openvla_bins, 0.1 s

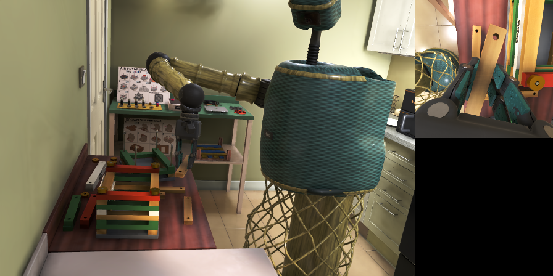R -78 85 1274, -11 99 11, -98 -12 13, 27. Base. Camera 626, 9 -95 -29

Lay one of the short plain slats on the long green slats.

122 119 135 127 142 133 0 128 128 128
